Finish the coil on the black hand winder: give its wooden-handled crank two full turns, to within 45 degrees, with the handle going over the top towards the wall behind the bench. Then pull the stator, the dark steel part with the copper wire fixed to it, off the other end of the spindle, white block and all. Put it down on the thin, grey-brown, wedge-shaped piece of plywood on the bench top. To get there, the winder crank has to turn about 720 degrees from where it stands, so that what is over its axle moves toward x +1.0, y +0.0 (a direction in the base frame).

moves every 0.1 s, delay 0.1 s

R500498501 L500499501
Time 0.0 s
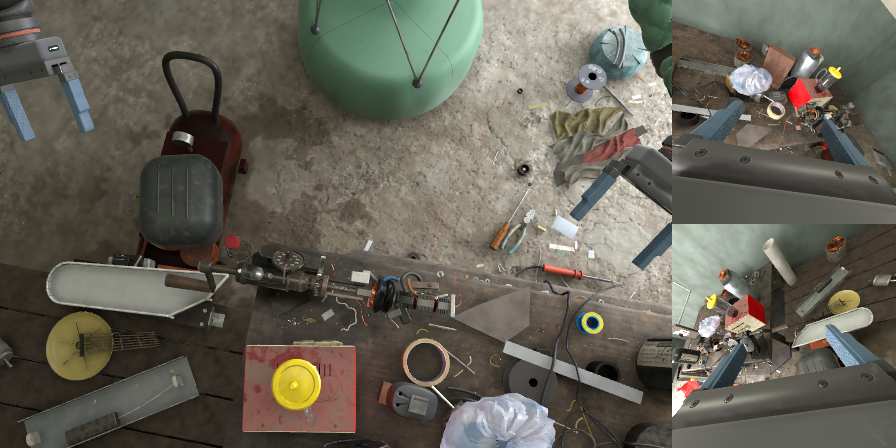C578 R396692328519558421407536504110e369745463 L597692286441542431419475554110e682755398

R501501499499498502500
R504505496498496504494
R507510492497492506500
R509514488496489509489
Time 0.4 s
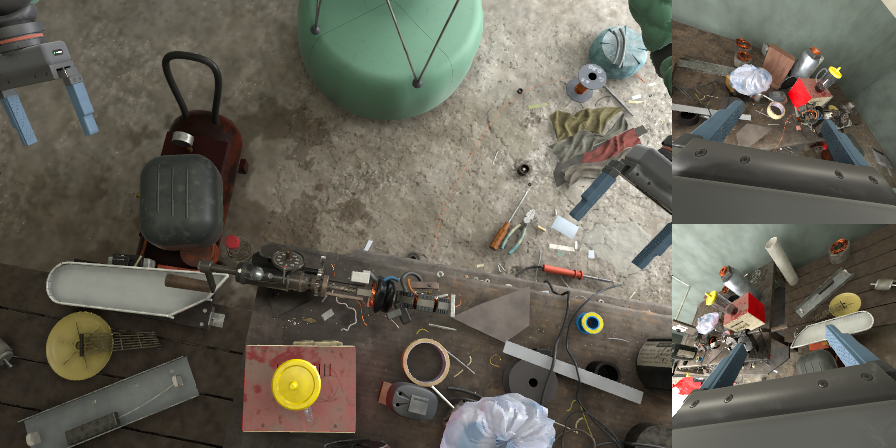C578 R397693327519557420406534501110e369745463 L597692286441542431419475553110e682755398

R509517487495487511500
R510518487495486512496
R510518487495486511500 L501498501
R510517486495486511495
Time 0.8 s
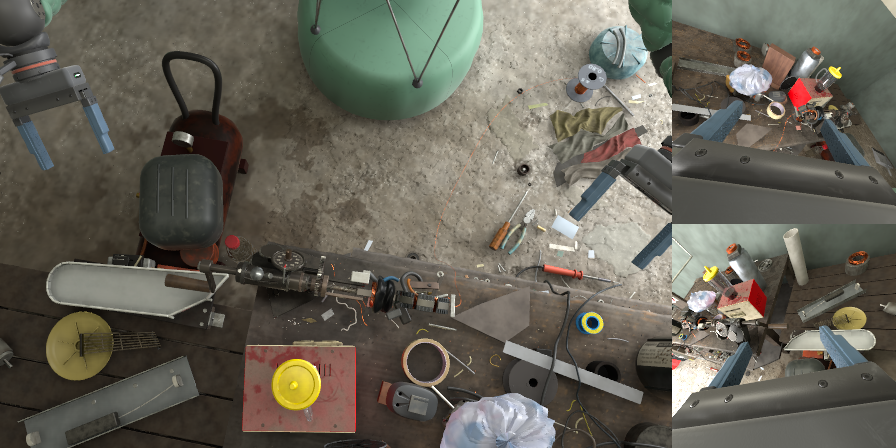C578 R401702321526556421404516479095e370746463 L597692286441542431419475553110e682755398

R510517486495487511500
R510517487495487511496
R511518487495486511500
R510517487494486511495
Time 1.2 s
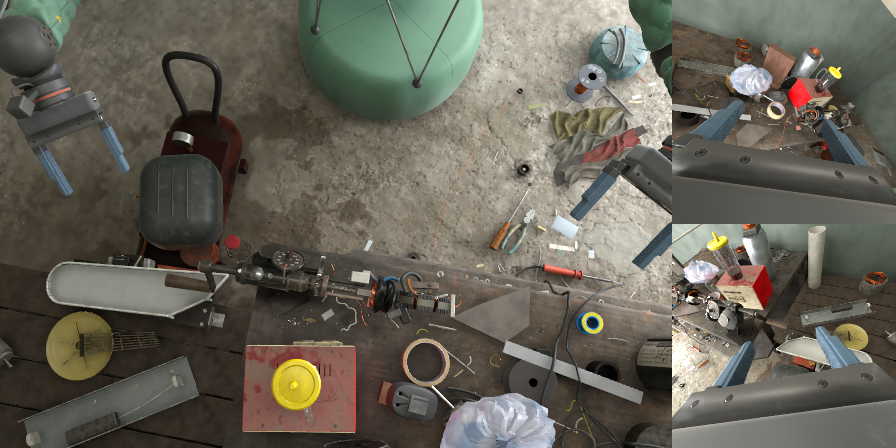C578 R405710314533555423409498459086e370746462 L597692286441542431419475553110e682755398

R510518487494486512500e504504491
R509518487495487511496
R510518487495487511500
R510517487495487511495
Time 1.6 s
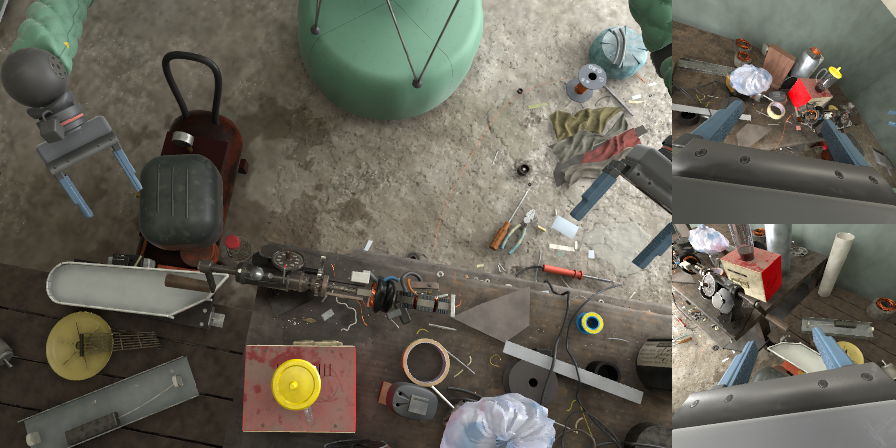C578 R409719308539556427421479442077e371746459 L597692286441542431419475553110e682755398

R510518487495486511500
R509518488495487511496
R510518488495487512500
R510517488495487511496
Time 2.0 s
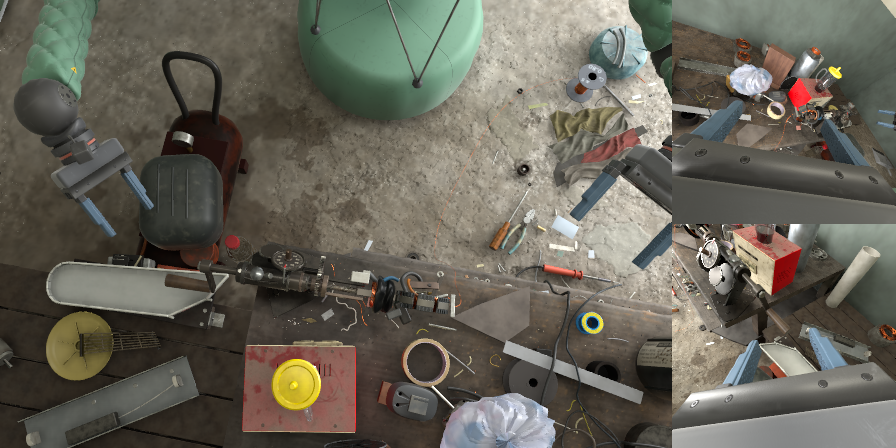C578 R413727302544557431439462430068e371746454 L597692286441542431419475553110e682755398

R509518487495486511500
R509518487495486511495
R509519487495486512500
R509518487495487512497e508503482
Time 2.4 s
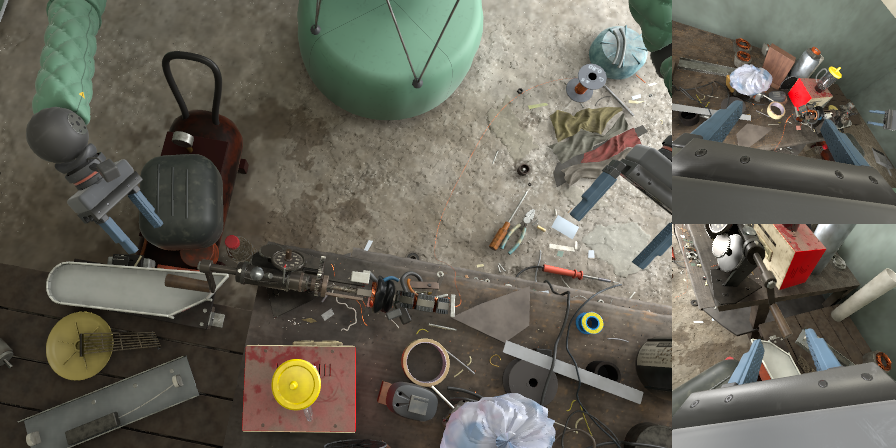C578 R418736296548560436463449423059e372746448 L597692286441542431419475553110e682755398

R508517488495488511500
R508514489496489509500
R505509494498493506500
R502503498
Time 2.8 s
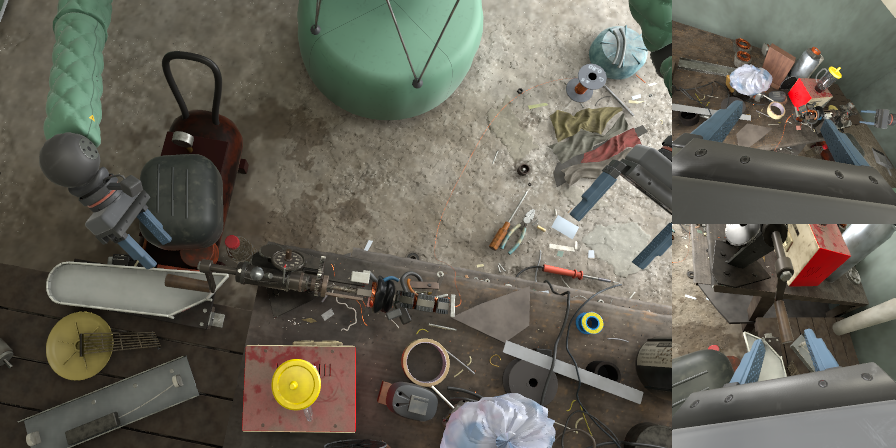C578 R421743291549564441483440422056e374746442 L597692286441542431419475553110e682755398

hold
hold
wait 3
R499497501
hold
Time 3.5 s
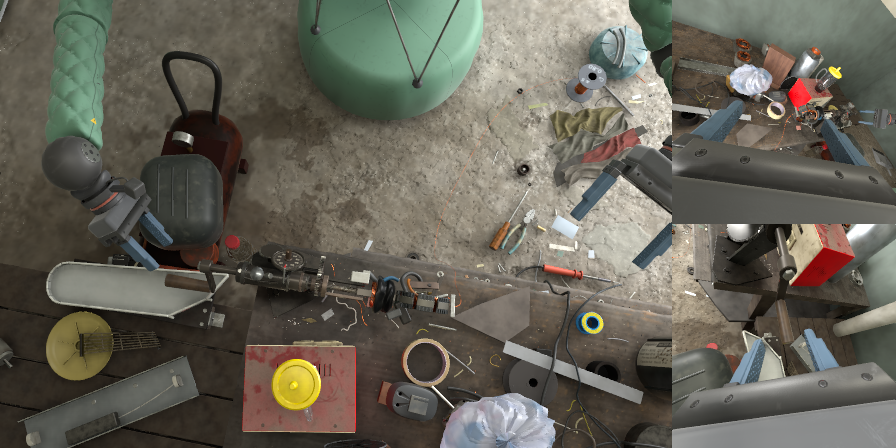C578 R421744291549565441486440422056e375746441 L597692286441542431419475553110e682755398

hold
hold
R506506494499499500497
R512515486499499500493
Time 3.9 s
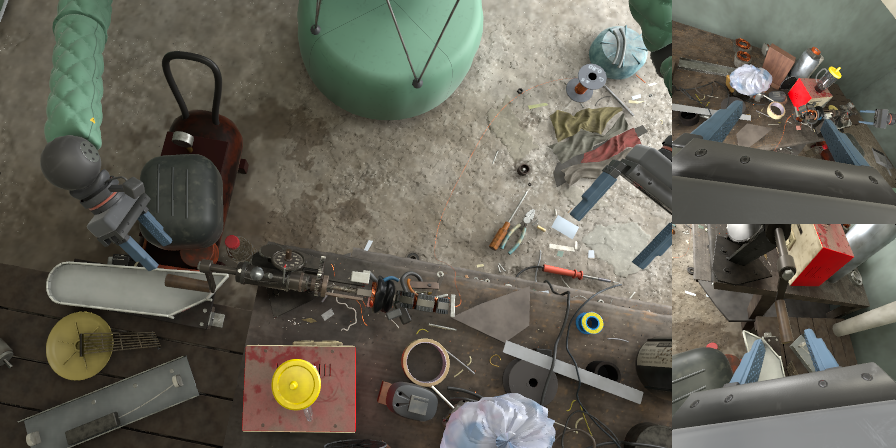C578 R421744290549564441486439422056e374746441 L597691286441542431419475554110e682755398

R517523479500500500500
R519527476500501500494
R519524478
R516520481500500500495
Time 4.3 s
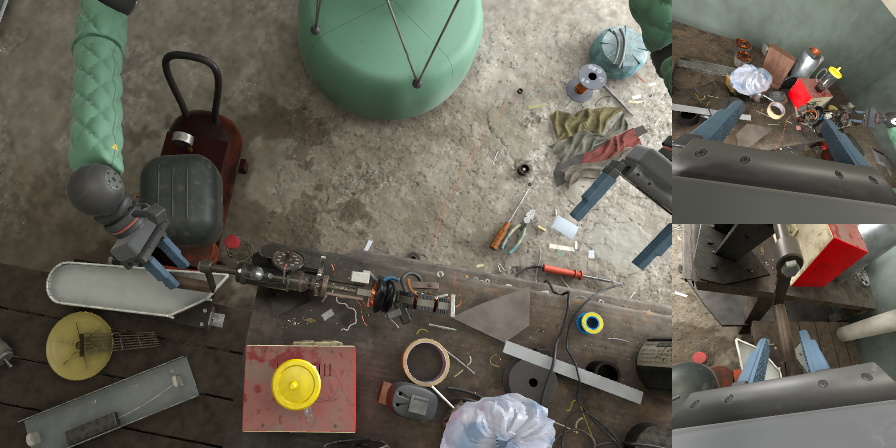C578 R428754281549564441486439422043e381751434 L597692286441542431419475553110e682755398

R512514486e516510485
R507508492
R504503497
hold
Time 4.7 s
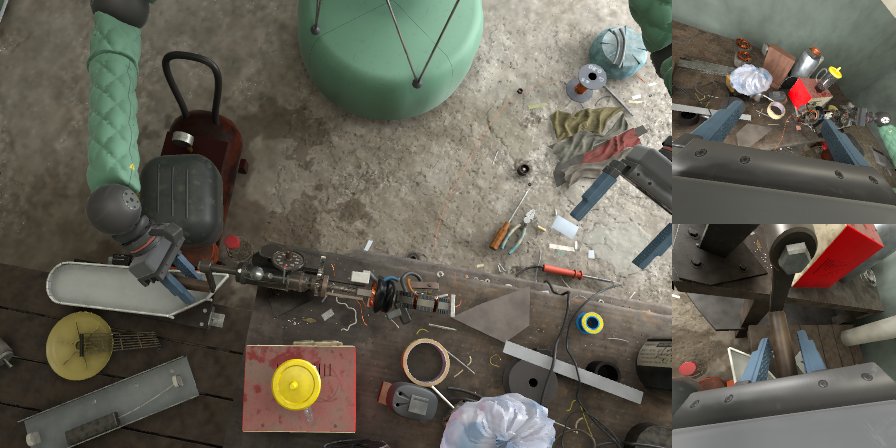C578 R433760276550564442486439422038e387754429 L597692286441542431419475553110e682755398

hold
R499498500500500500484
hold
R500499500
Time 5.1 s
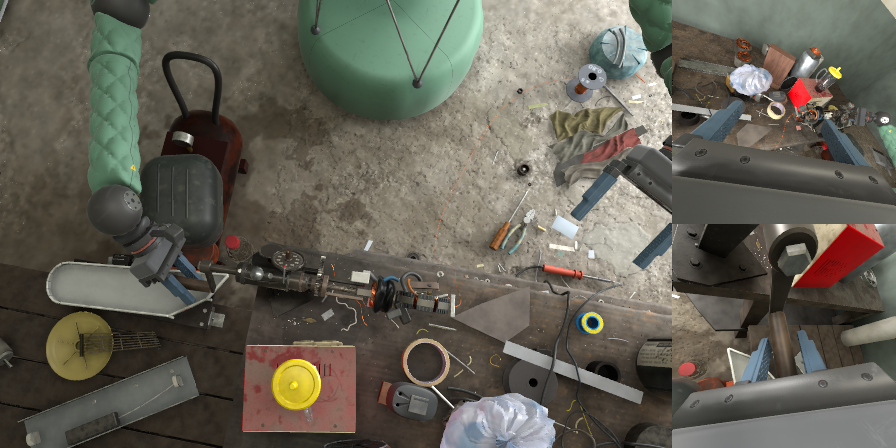C578 R433760275550564442486439422038e387754428 L597692286441542431419475553110e682755398

R500499501
hold
hold
R502501511499500500497
R503503522
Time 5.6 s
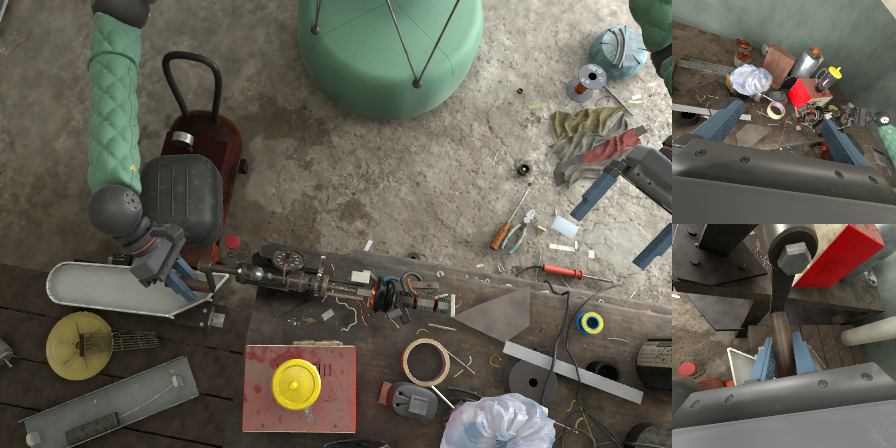C578 R433761275550564442486440422023e387754428 L597692286441542431419475554110e682755398

R505501534
R506496541500500500500e490503533
R507485545500500500497e487499533
R506474542e485494528
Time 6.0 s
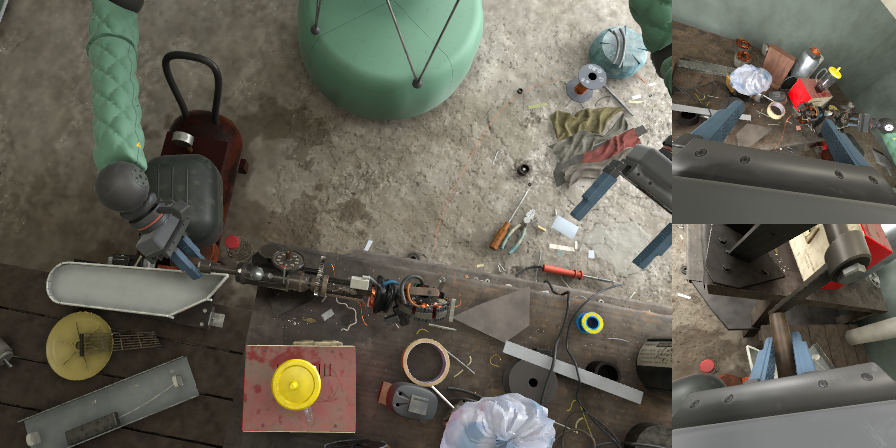C578 R435761286549564441486439422023e383755440 L597692286441542431419475554110e682755398

R505464534e485489518
R504456525e486486507
R502450512e489485493
R500448500e493485481
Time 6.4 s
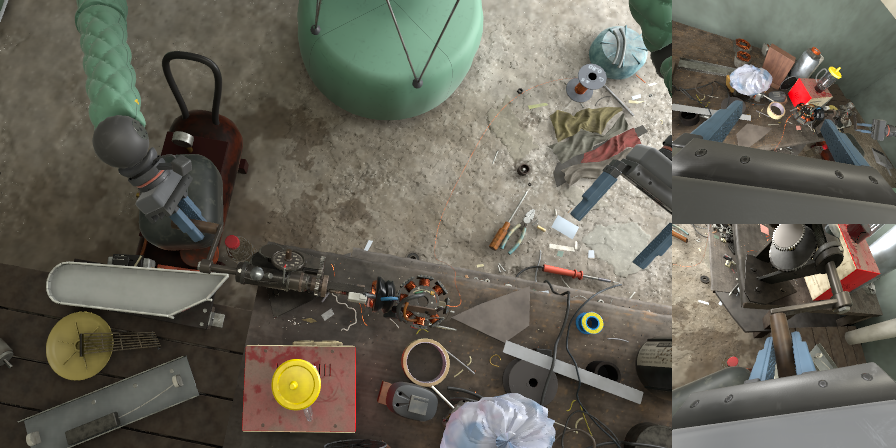C578 R438747303549564441486439422023e376751450 L597691286441542431419475554110e682755398

R497447485e498486469
R495453472e503487459
R494462462e509489453
R493472455e513491451
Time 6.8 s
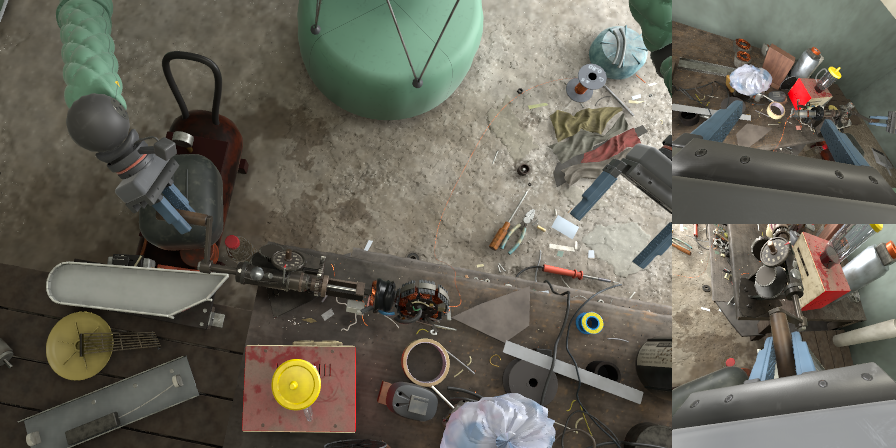C578 R437727300549565442486440421023e373744440 L597691286441542431419475554110e682755398

R492484450e516494453
R492496450e518496457
R492508451e520499463
R493519456e521502470
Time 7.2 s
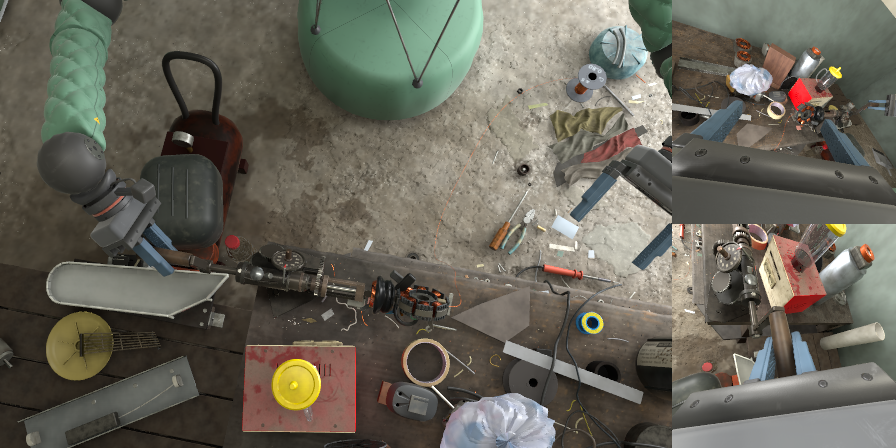C578 R434720280550564442486440421024e379740421 L597692286441542431419475553110e682755398

R494530464e519506479
R495538471e518510486
R497544483e515514496
R498544494e512517505
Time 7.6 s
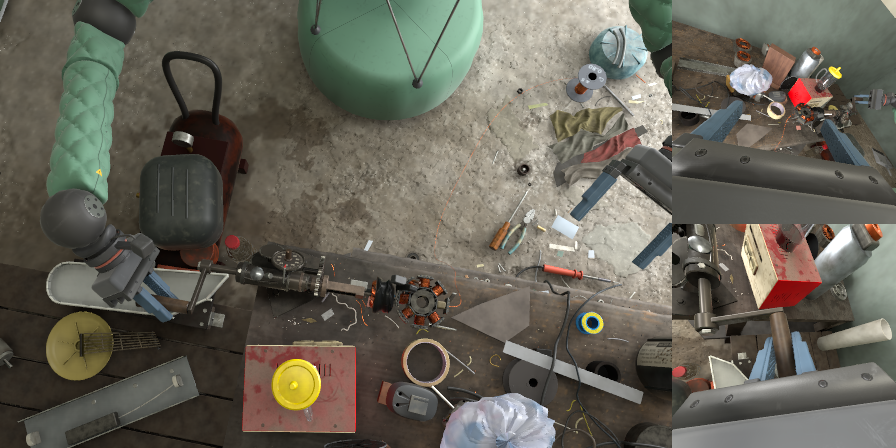C578 R431733264550564442486440421024e386743412 L597692286441542431419475553110e682755398

R500547505e508519514
R502546517e504520522
R504541529e499520531
R506531539e495517538 L498499501
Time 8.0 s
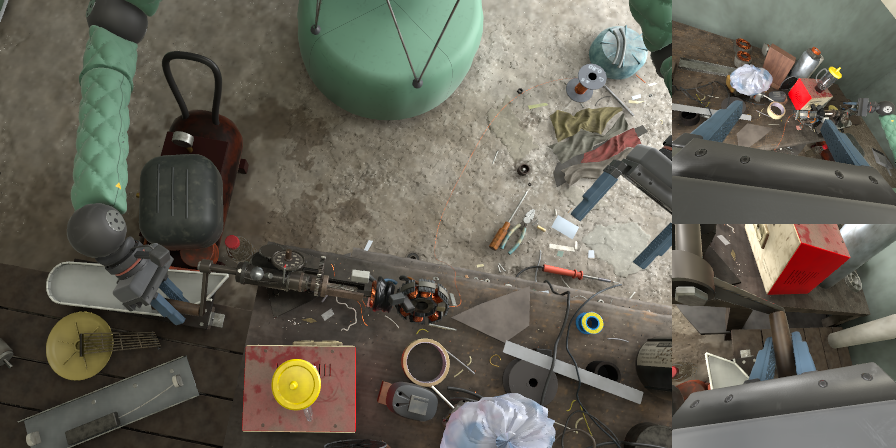C578 R431753265549564441486439422023e388750418 L597692286441542431419475553110e682755398

R507518545e491512541 L493501501499501497500
R508506550e488508542 L487504501497503493497
R508494550e485502540 L479508501496505488500
R508483547e484496534 L473511500495506485497
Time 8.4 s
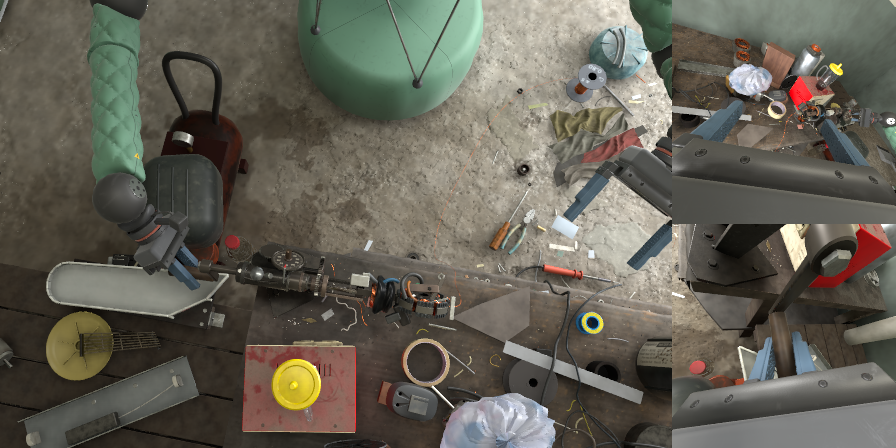C578 R434762281549564441486439422024e384755437 L595692286442543431419478555110e682754397

R506470541e484492526 L471512500495506484500
R505461534e485488516 L471512501495506484497
R503454522e487486504 L471512501495506484500
R502449511e490485492 L471511500495506485497
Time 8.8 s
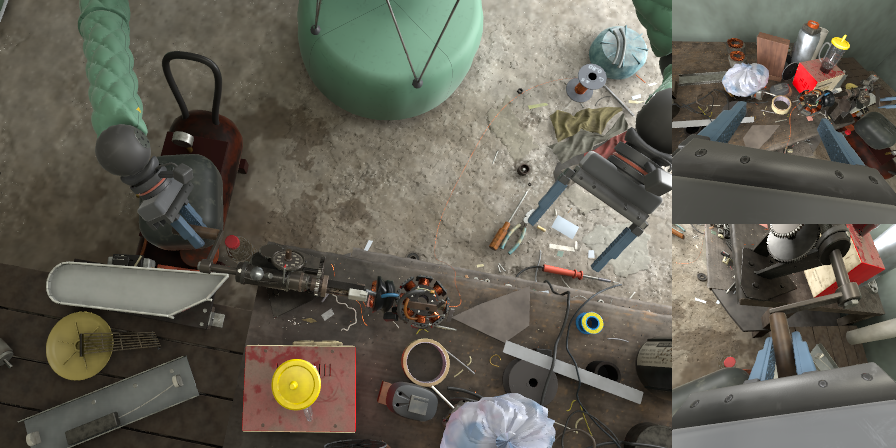C578 R437753300549564441486439422024e377752449 L584698286446550432422500562101e682749390

R499448497e494485478 L472512500495506485500
R497447484e498486467 L471512500495507484500
R495455471e504488458 L472512500495507484500
R494462461e509489453 L471512500495507484497
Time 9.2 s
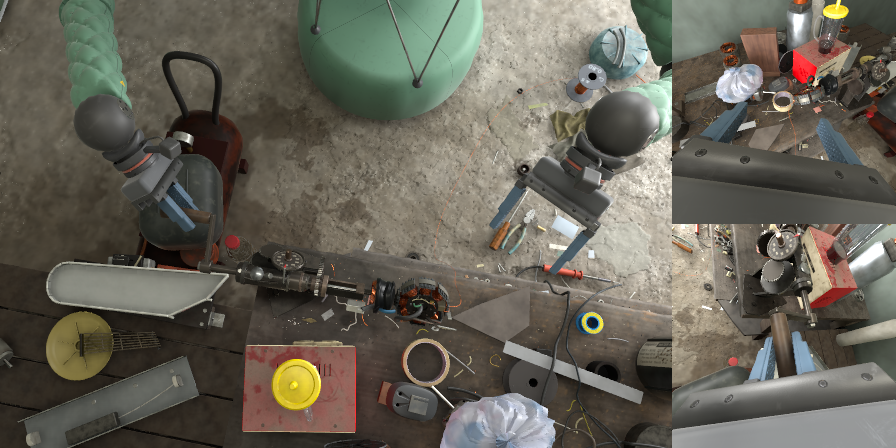C578 R438731302549565442486440422023e373745443 L570704286453557433432526569098e679746381

R493473454e514491451 L471512500495506484500
R492484451e517493453 L472511500495506484497
R492497450e519496458 L471511500495507484500
R492509453e520500465 L472510500495506485497
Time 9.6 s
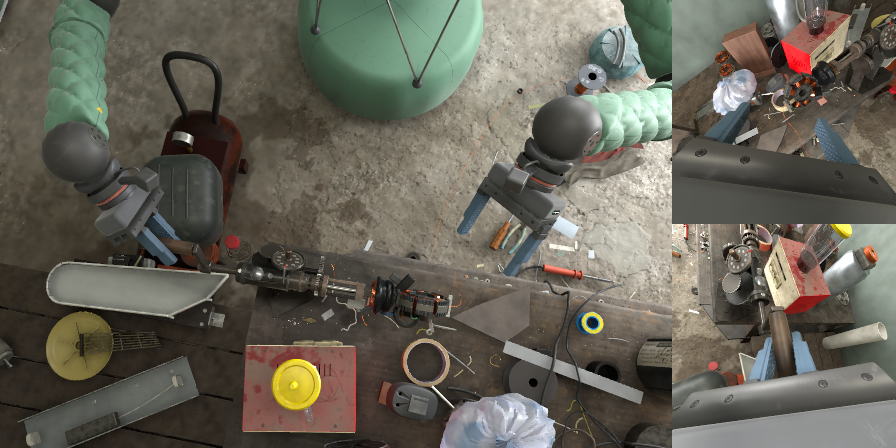C578 R435720287550565442486440421024e377740424 L558709285461562432446544572092e672743371

R493522458 L472510501495506485500
R494531465 L472510501495507484497
R496539475 L471511500495507484500
R497542486 L473511500495506485497
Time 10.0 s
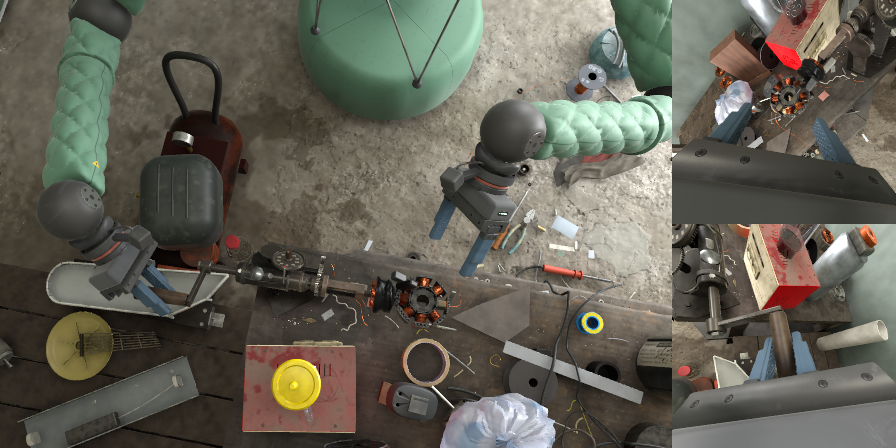C578 R431727267550564442486440421024e384741412 L546715285469565431465560572086e663741361

R499546498e512518507 L472510500495506484500
R501547509e509521515 L472510499495506484497
R503541520e503520523 L472511499495506485500
R505535528e499519529 L472511500495506485500
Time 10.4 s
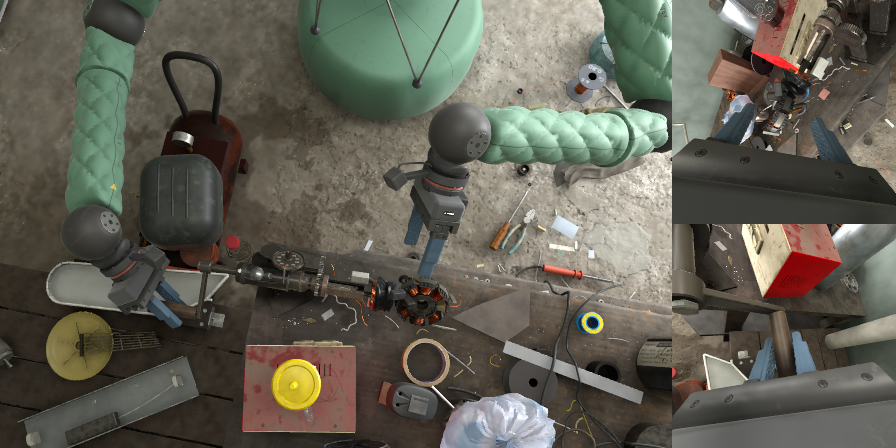C578 R431748263550564442486439422024e388748416 L532721285480566427491573568080e653738353

R505522528e497513526 L478507500496505488500e483486482
R504512524e497509521 L484504500497504491500e493479482
R503505514 L493502500499502495500e498485489
R502500506 L498500501500501499497
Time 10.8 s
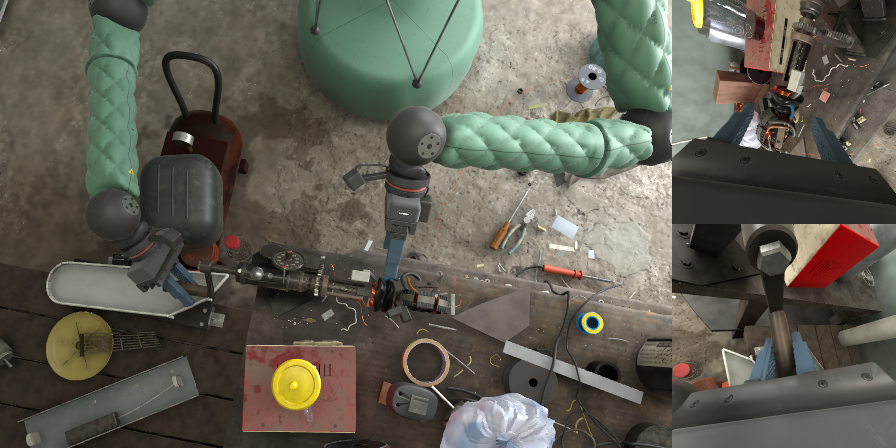C578 R432760273549564441486439422023e386753427 L523725284486564425508577564080e646732345

L501499501500500500497
L501499501500500500497
hold
R500498500 L501499500500500501497
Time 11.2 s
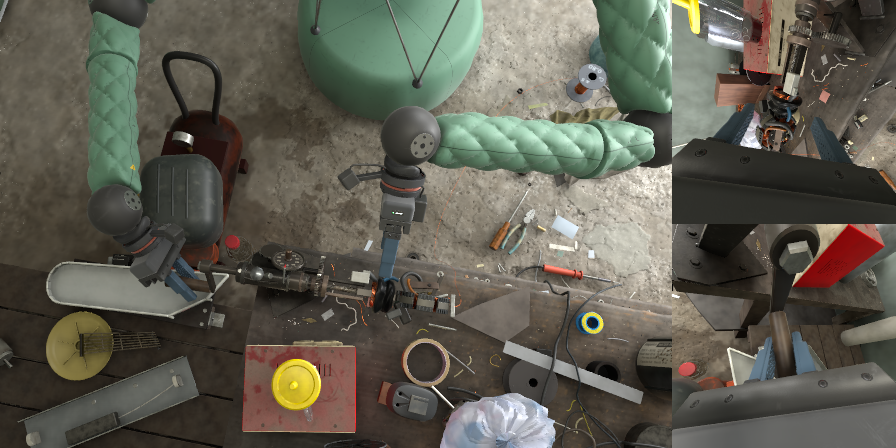C578 R433761276549564441486439422024e386754429 L521725284487564424512577563080e646731344

hold
L501498501500500500500
L500498501
hold
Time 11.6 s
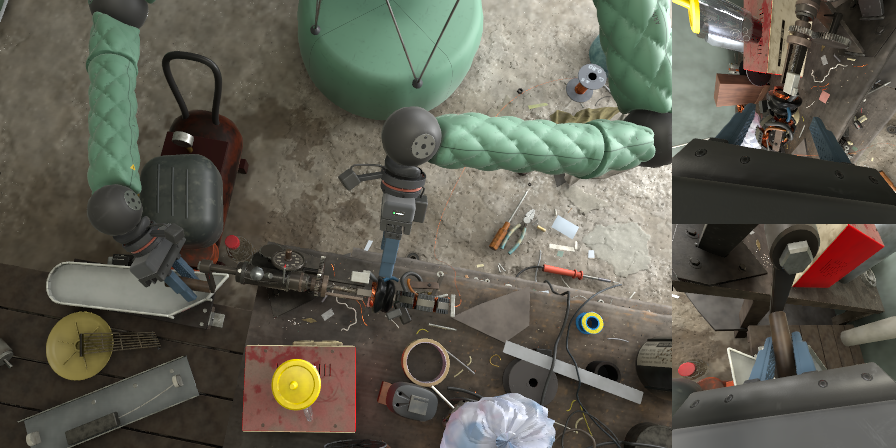C578 R433761275549564441486439422023e386754429 L521725284487564424511577563077e646731344

R500498501
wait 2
L501498501
L502497501
hold
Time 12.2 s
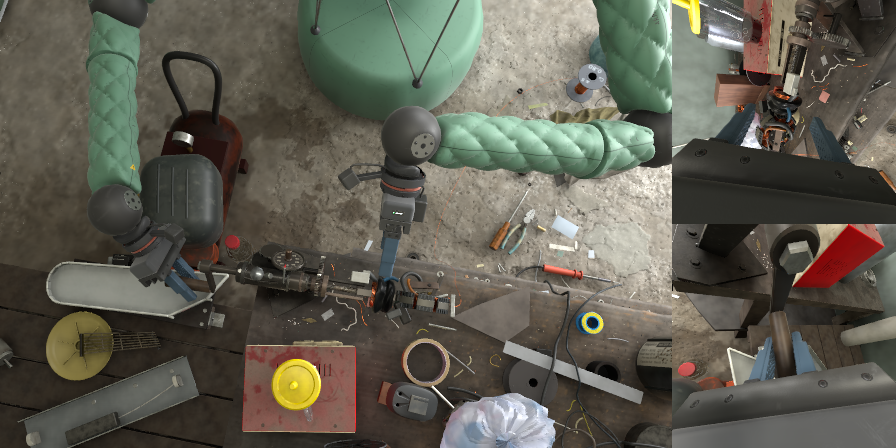C578 R433761276549564441486439422023e386754429 L521725285487564424511577563077e646731344

hold
hold
L499506492
L498513484
L497519476
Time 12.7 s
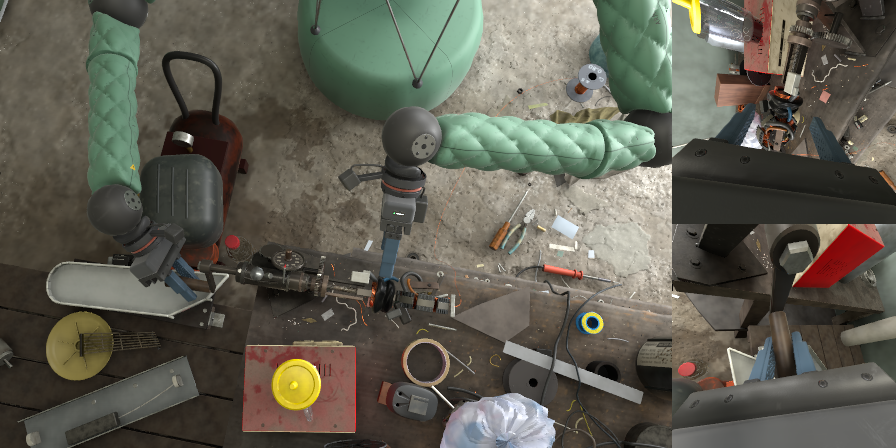C578 R433761276550564441486439422023e386754429 L521726283487564424511577563077e646731344

L496522473500500500497
L497519477
L498514482
L499508488
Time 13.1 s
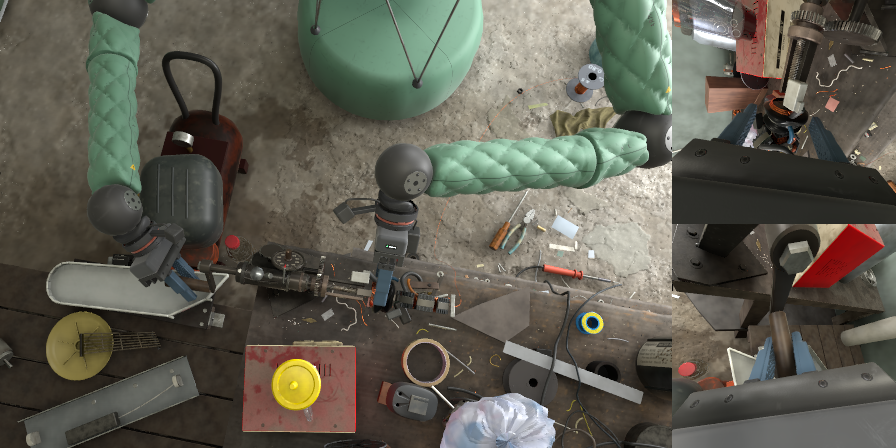C578 R433761276549564441486439422023e386754429 L519735273487564425511577563074e644733344

L499506492500500500492
L501502496
L502500498
hold
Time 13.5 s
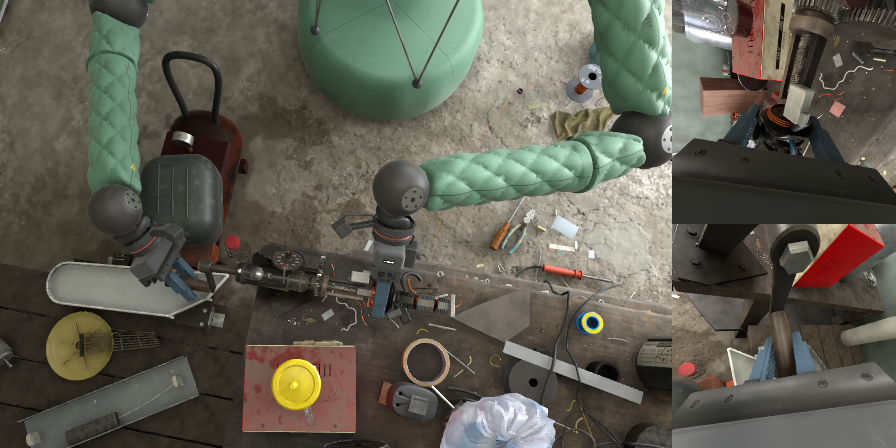C578 R433761276549564441486439422023e386754429 L519739268487564425512576563066e643733344

hold
L501498501500500501460
L501498501500500501460
L501496499499500500460
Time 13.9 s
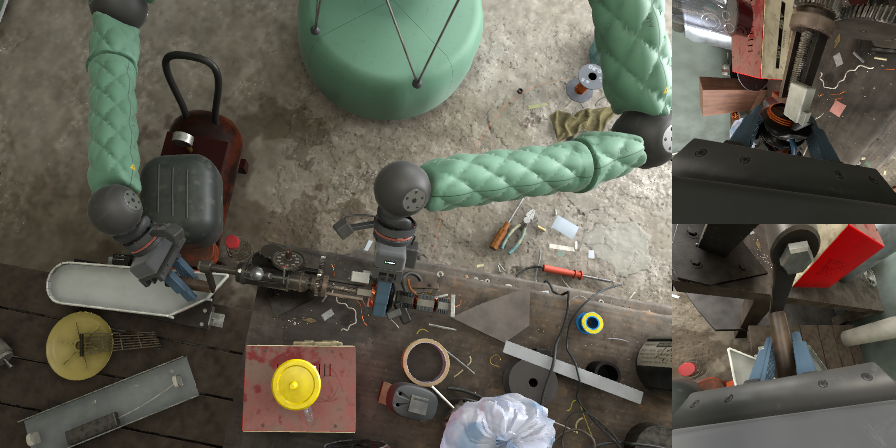C578 R433761275549564441486439422023e386754429 L519739268487565425511576564053e643733344

L501496499499500500490
L501496499499500500490
L501496499499500500490
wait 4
L501494497499502498500
L500493494498504495500
L500491492497505494500
L500489490496506493500
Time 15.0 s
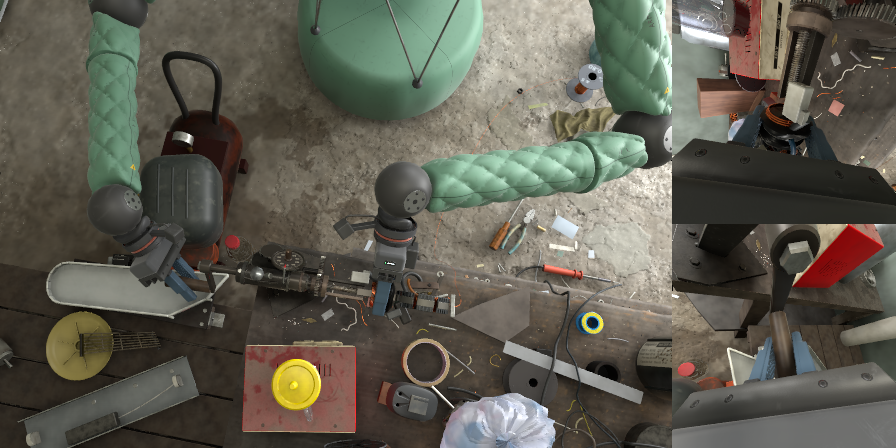C578 R433761275549564441486439422023e386754429 L519739268486566426514575564054e643732344

L500488488
L501487487
L500494493498502498490
L500495496498500500490
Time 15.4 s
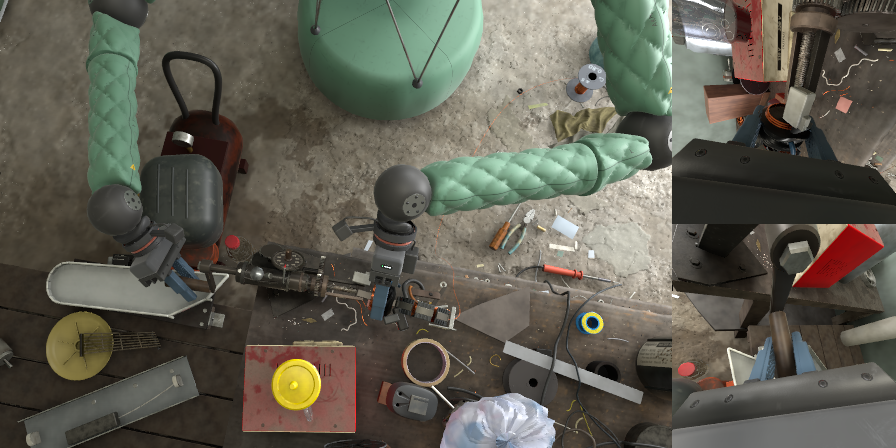C578 R433761275549564441486439422023e386754429 L519737266487565425521575562053e644729342

L501495496498499500490
hold
R500498500
hold
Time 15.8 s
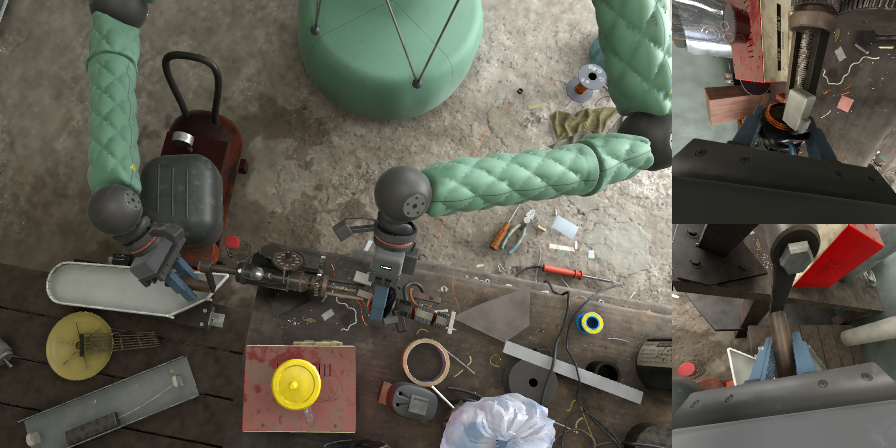C578 R433761276549564441486439422023e386754429 L519737266486565425523575561053e644729342

hold
hold
hold
L500496496
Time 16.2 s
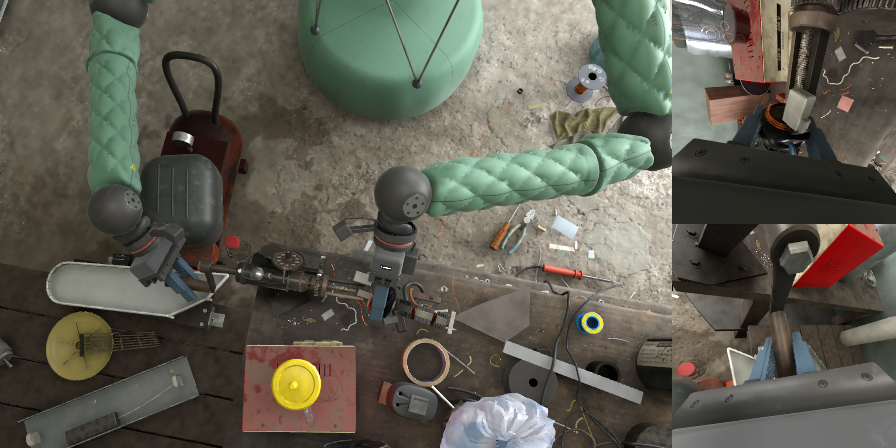C578 R433761275549564441486439422023e386754429 L519737266486565425523575561053e644729342

L503494496
L508492496
L518491496501498501500
L527494499506498499500
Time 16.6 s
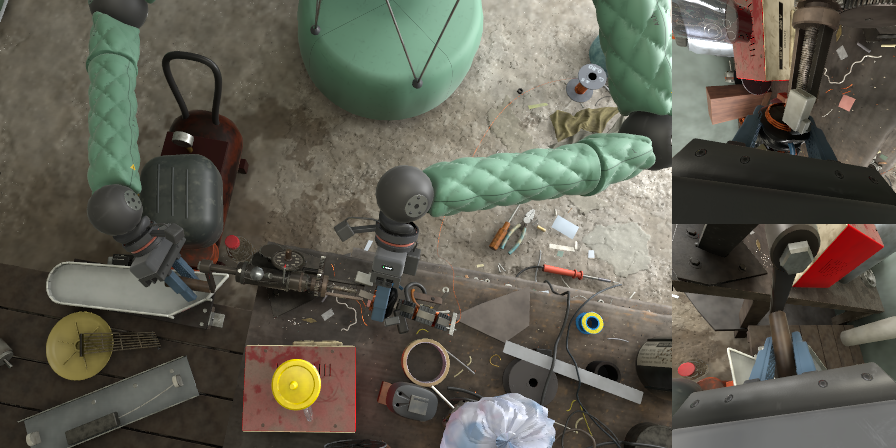C578 R433761275549564441486439422023e386754429 L519736266486565425523576561053e645728342

R500498501500500500517 L533495501510497498500
L534498502513496497500
R498496502500500500529 L533501502516496496500
R496492506 L533502501517495496500
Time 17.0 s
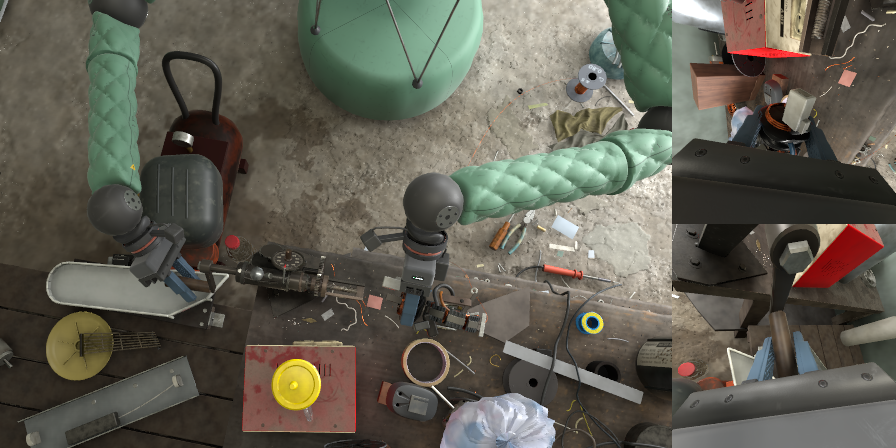C578 R433761275549564441486439422027e386754429 L531735265490573432520568570053e652725343

R492487510500500500504 L534502501517495496500e504495500
R488481515 L533502502517495496500
R485476519 L532506502517495496500
R482469523 L532514502517495496500
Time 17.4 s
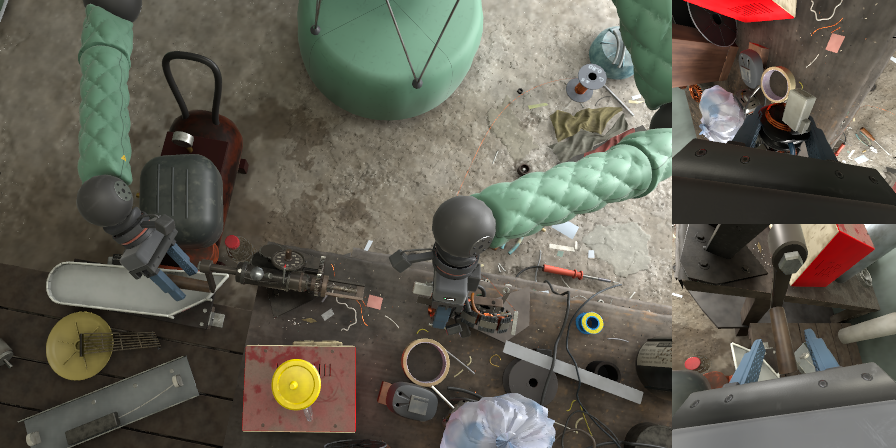C578 R430757278549564441486439422057e382751432 L545737265498588452518548586053e656722344

R481466523e484488513 L530522502516495496500
R481464523e485487513 L529526502516495496500
R482467522e485487512 L529529502517495496500e501500500
R486473518e488489509 L529530503517495496500e504489497
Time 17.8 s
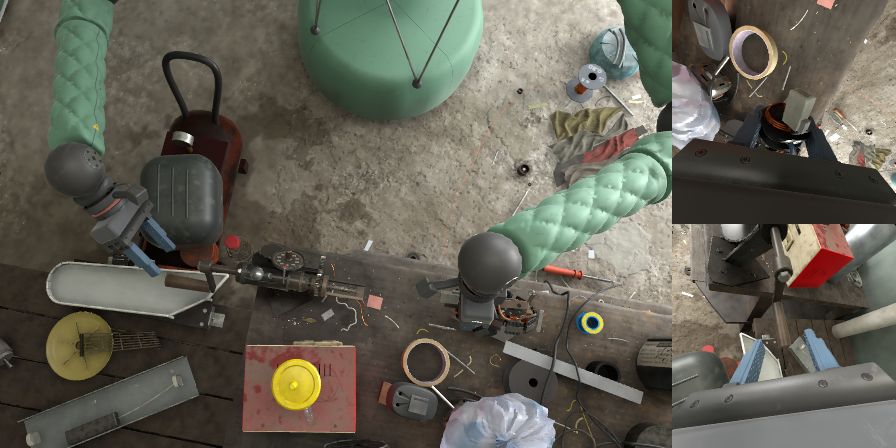C578 R422744288549564441486439422057e374745440 L558745265506597476513523596053e658721345

R492483511 L524528502514496496500e505483494
R497490505 L516524501509497497500e502487495
L507521501505499499500e496499497
L503517501503500499500
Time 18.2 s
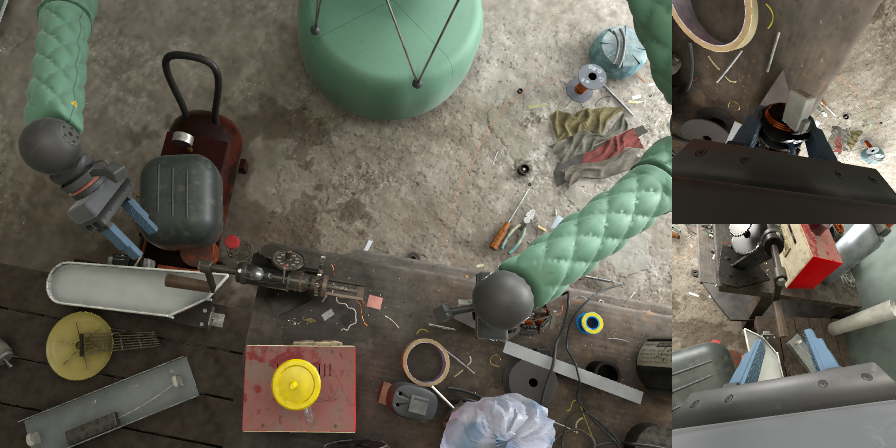C578 R417734295549564441486439422057e370741444 L570760266513599500507499600053e661716344

R500499500 L501513501
L500509501
L500505501500499500500
R501498501
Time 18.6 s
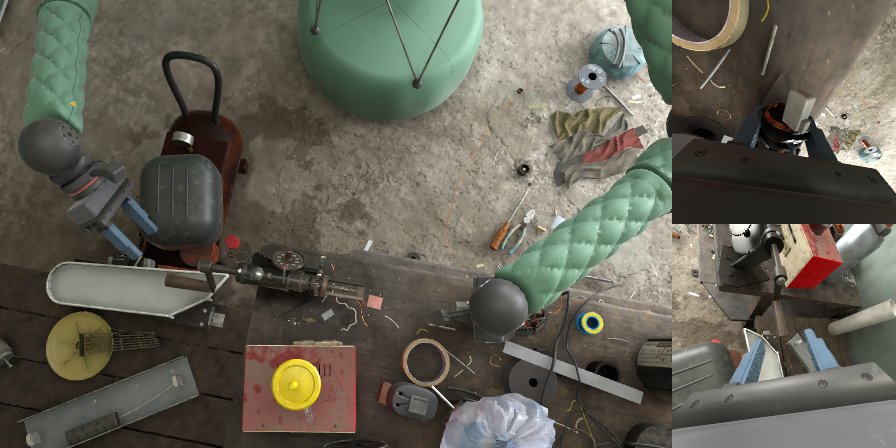C578 R417735294550564441486439422057e370741444 L570767266514599503507496600053e661718344

L500500501500500500500
hold
hold
hold
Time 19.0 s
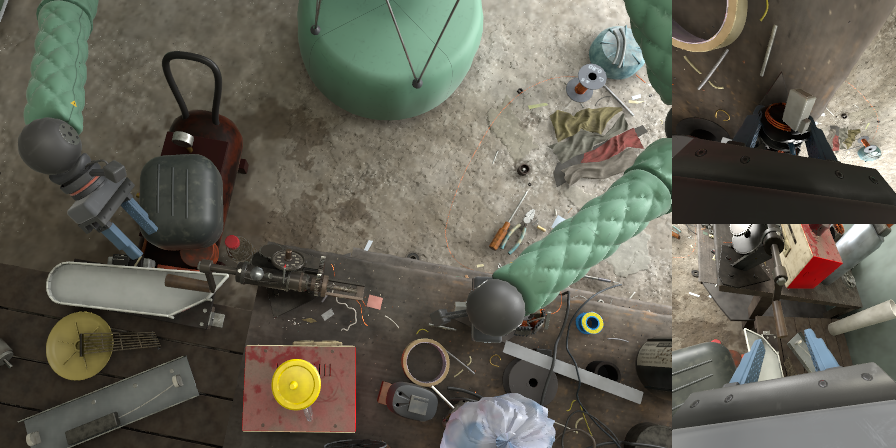C578 R417735295550564441486439422057e370741444 L570768266515599503506496600053e660718344

hold
R501498500
hold
hold
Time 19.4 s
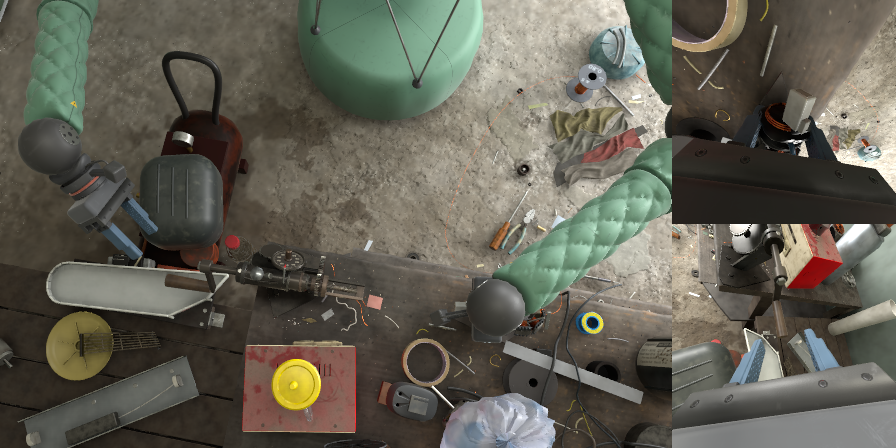C578 R417735294550564441486439422057e370741444 L570768266515599503506496600053e660718344

R501497501
hold
L501501501500499501510
L500501501500499501509
L499500501500500501515
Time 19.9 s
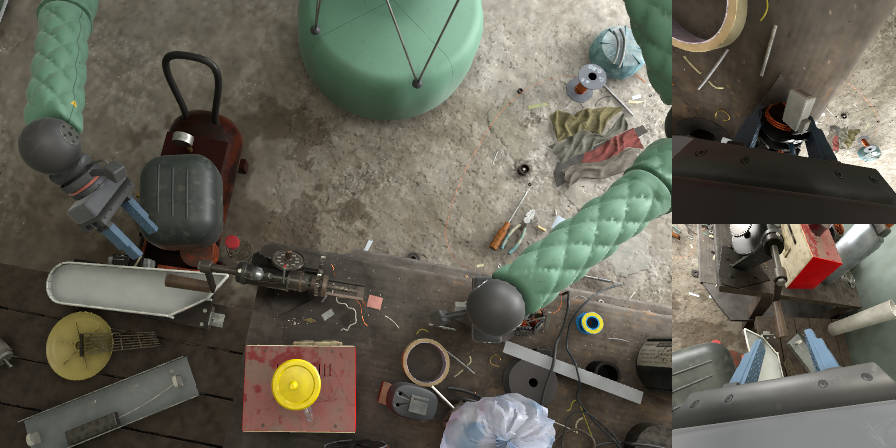C578 R417734295550564441486439422057e370741444 L570768266515599504506495600053e660718344

L498495500
L498487500499500501510
L497479501
L498473503497500501500
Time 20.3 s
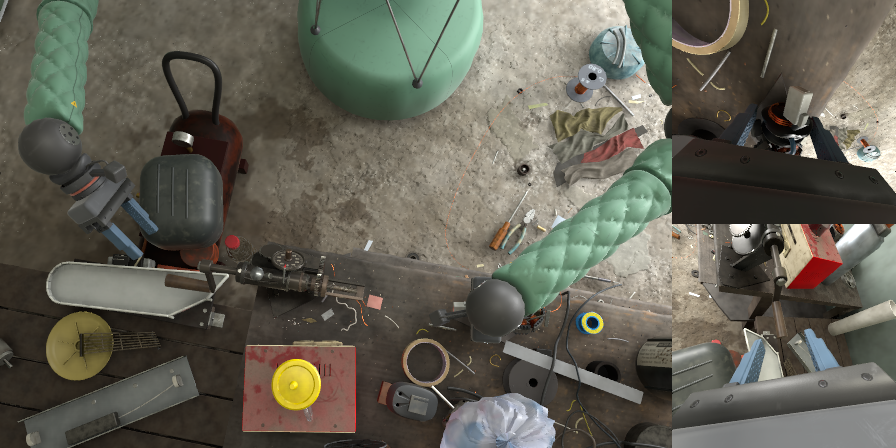C578 R417735294550564441486439422057e370741444 L569766266514599503506496600072e660717344

L501468510491500502500
L505465518485500503500
L507466521482500503500
R501499500 L506467522482500503500
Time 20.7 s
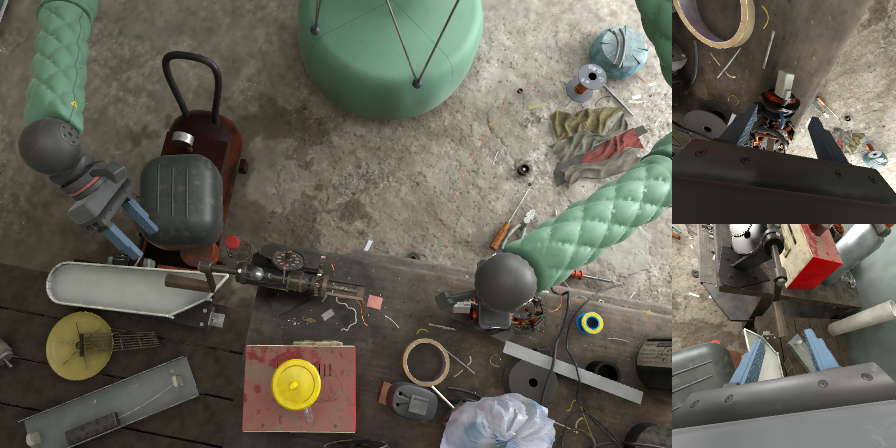C578 R417735294550564441486439422057e370741444 L569755269512599494506506600072e667713346

L506468522482499503500
R501499500 L507467522482499504500
L506473518485500503500
L504479514489500502500
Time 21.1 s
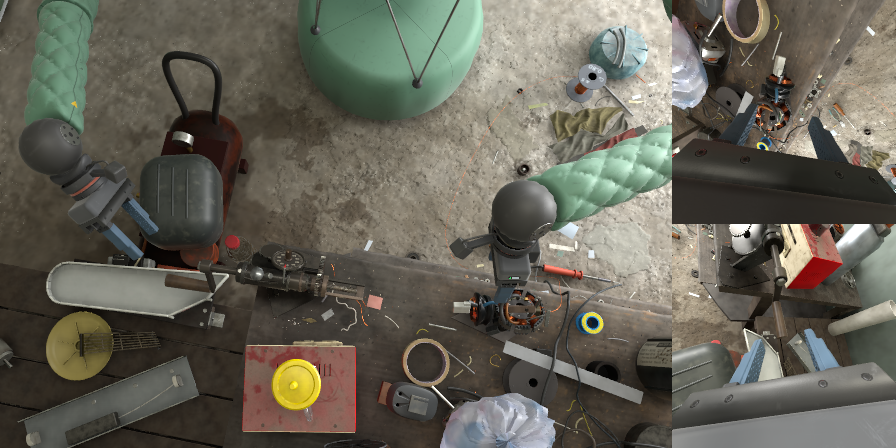C578 R417735294550564441486439422057e370741444 L572739280507593463504536593072e680709354

L502489507495500501500
L501495503
hold
R500498501 L500499500
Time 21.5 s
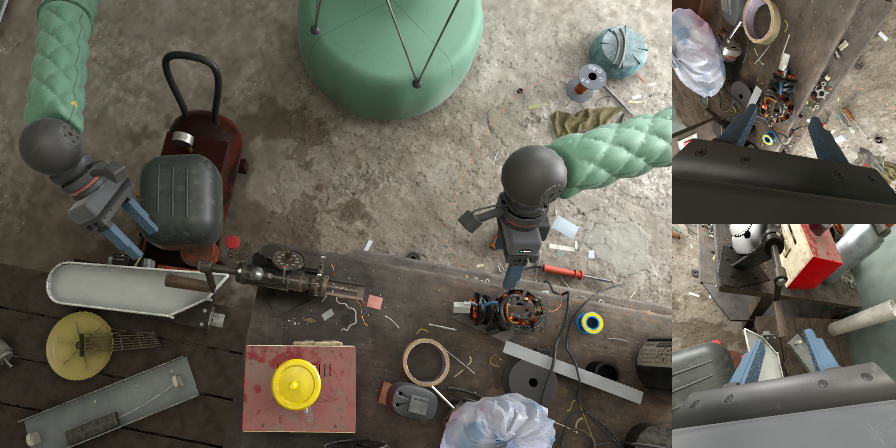C578 R417735294550564441486439422057e370741444 L573734284505589454504546589072e684707357

hold
hold
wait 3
L500499501499500500500
hold
